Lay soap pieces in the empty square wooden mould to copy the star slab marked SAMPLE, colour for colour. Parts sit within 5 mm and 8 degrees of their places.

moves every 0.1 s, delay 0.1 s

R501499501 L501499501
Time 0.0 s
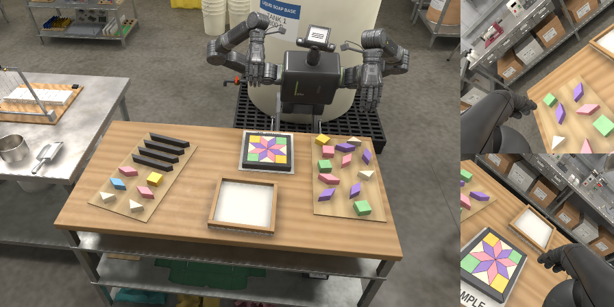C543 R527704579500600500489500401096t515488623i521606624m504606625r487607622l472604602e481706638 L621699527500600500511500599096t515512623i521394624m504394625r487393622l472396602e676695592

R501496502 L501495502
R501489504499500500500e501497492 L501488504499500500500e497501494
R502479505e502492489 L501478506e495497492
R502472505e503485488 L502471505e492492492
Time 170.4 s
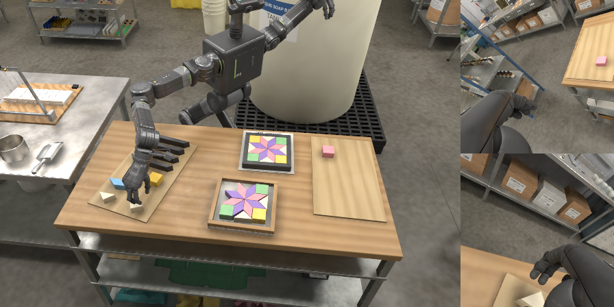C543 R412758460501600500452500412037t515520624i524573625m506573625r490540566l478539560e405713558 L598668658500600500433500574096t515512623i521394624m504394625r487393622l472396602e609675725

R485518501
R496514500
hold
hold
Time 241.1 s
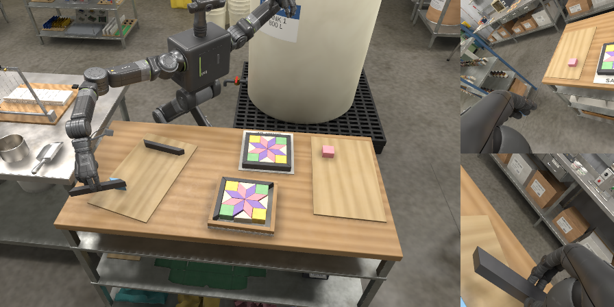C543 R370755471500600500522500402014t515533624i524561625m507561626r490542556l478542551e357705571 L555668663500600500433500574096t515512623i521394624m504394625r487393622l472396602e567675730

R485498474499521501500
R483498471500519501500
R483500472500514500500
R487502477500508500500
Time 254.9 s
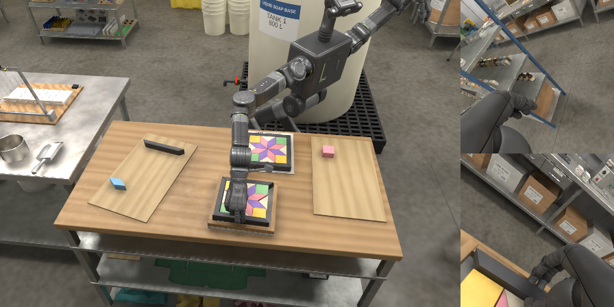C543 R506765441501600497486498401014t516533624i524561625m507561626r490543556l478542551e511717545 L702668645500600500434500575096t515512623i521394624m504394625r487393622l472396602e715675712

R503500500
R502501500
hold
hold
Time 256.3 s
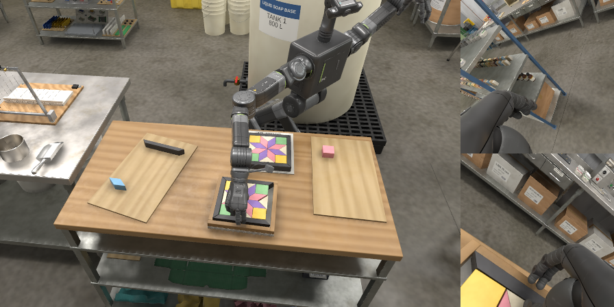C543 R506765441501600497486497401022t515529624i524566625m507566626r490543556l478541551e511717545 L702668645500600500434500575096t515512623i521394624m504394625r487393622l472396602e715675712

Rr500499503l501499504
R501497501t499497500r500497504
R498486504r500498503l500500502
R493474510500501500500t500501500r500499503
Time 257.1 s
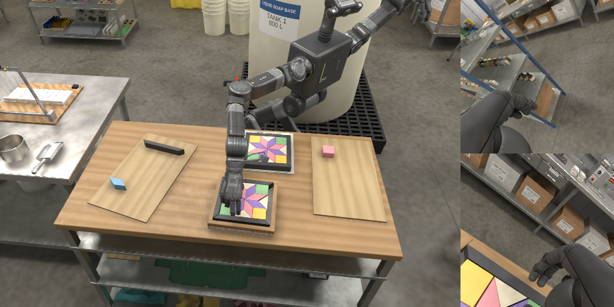C543 R500758449500600497485497401030t515523624i524569625m507569626r490539565l478540558e505706552 L702668645500600500434500575096t515512623i521394624m504394625r487393622l472396602e715675712

R461499548501503500500
R462500547501503500500
R462499546501503500500
R462499546
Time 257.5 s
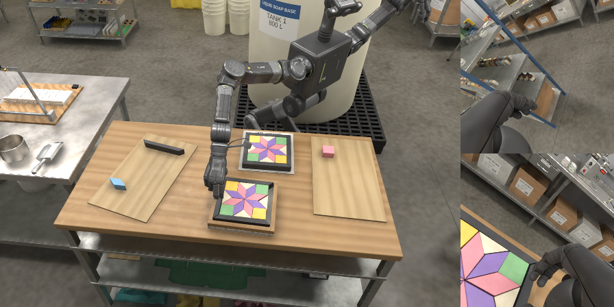C543 R485757467500600497481497402030t515524624i524569625m507569626r490540566l479540559e497693568 L701668645500600500434500575096t515512623i521394624m504394625r487393622l472396602e715675712

R462499547501503500500
R462499547
R463498546501503500500
R463498546501503500500
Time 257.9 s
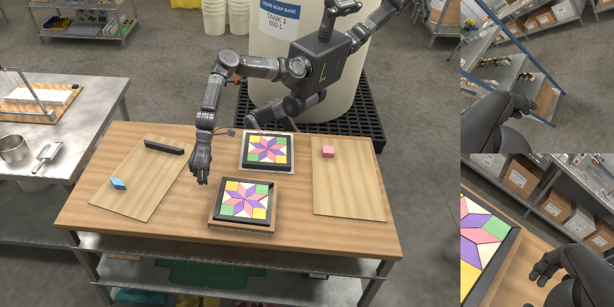C543 R469757487500600498477498403030t515524624i524569625m507569626r490540566l479540559e491690586 L701668645500600500434500575096t515512623i521394624m504394625r487393622l472396602e715675712

R462499546501503500500
R462499546501502500500
R462499546501502500500e495508532
R462498546501503500500
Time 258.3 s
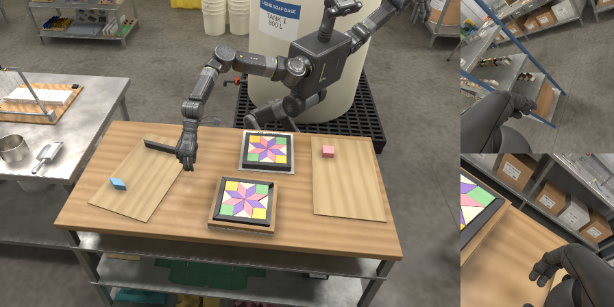C543 R456757502501600498474499403030t515524624i524569625m507569626r490540566l479540559e489692596 L702668645500600500434500575096t515512623i521394624m504394625r487393622l472396602e715675712

R462498547501503501500
R462498546501503501500
R462499546501503500500
R462499546501503500500
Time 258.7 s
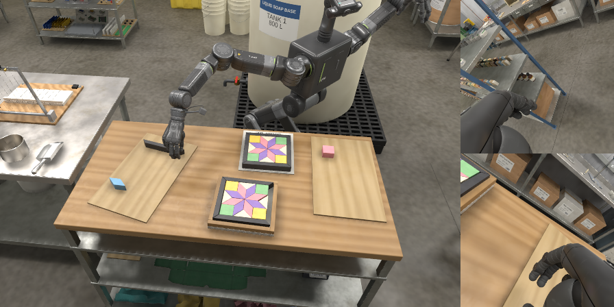C543 R441757520500600499471499404030t515524624i524569625m507569626r490540566l479540559e488696608 L702668645500600500434500575096t515512623i521394624m504394625r487393622l472396602e715675712

R462500546500503500500e499514516
R464501544
R468507539501502501500
R476513531
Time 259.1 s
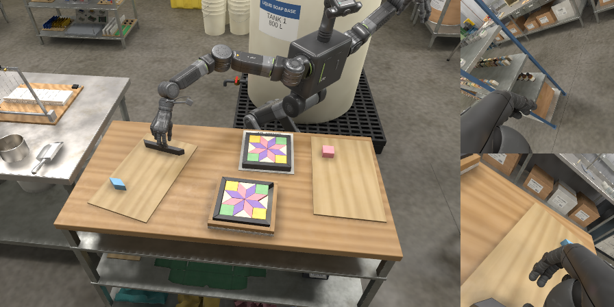C543 R424758539501600499467499405030t515524624i524569625m507569626r490540566l479540559e487704615 L702668645500600500434500575096t515512623i521394624m504394625r487393622l472396602e715675712

R486517518
R495516507
R500510500500500500500
hold
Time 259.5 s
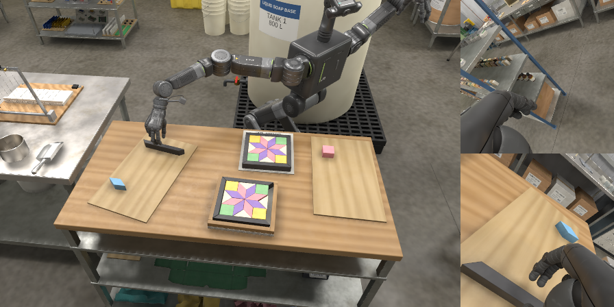C543 R419764546500600500467500406030t515524624i524569625m507569626r490540566l479540559e487709615 L701668645500600500434500575096t515512623i521394624m504394625r487393622l472396602e715675712

hold
R502499500
hold
R502503500
R503509499
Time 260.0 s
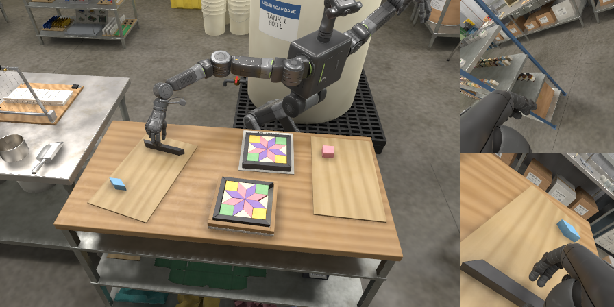C543 R419765546500600500466500406030t515524624i524569625m507569626r490540566l479540559e486709615 L702668645500600500434500575096t515512623i521394624m504394625r487393622l472396602e715675712

R503514499
R503514499
R502509500
R502504500
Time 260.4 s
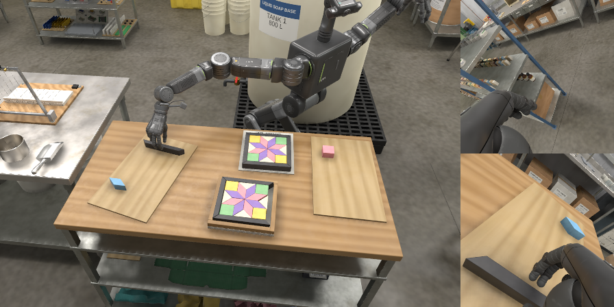C543 R420770546500600500466500406030t515524624i524569625m507569626r490540566l479540559e486712615 L701668645500600500434500575096t515512623i521394624m504394625r487393622l472396602e715675712

hold
hold
Rt500505500i500494500m500493499
Rt500511500i500489500m500488499
Rt500504500i500496500m500499499
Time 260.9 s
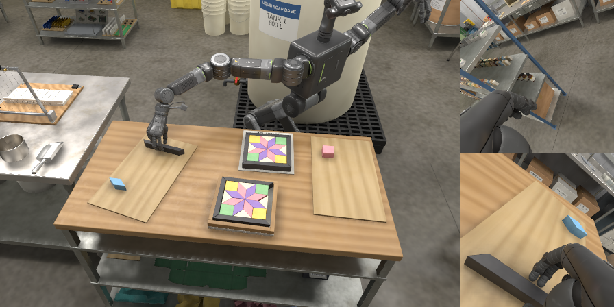C543 R420771546500600500466500406027t515525624i524568625m507567626r490540566l479540559e486712615 L702668645500600500434500575096t515512623i521394624m504394625r487393622l472396602e715675712

Rt500504499i499499499m499499499r500500499
Rt501511496i499497498m499496497r500500497l500500498
Rt502518494i499493497m499491497
Rt501515495i499492498r500500497l501500497
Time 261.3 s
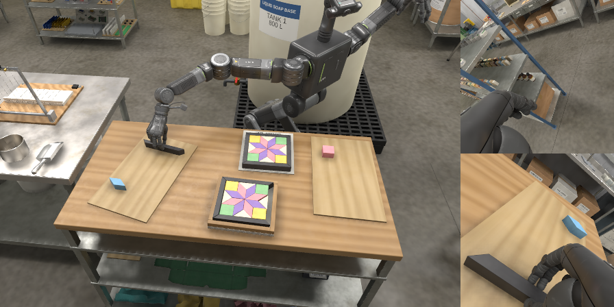C543 R420771546500600500466500406016t515532624i524563625m506563624r490540565l479540559e486712615 L701668645500600500434500575096t515512623i521394624m504394625r487393622l472396602e715675712

Rt501515495i499491497m500491497r500500497
Rt501516495r500500497l501501498
Rr500500497l500500498
Ri498492498r500500497l500500498
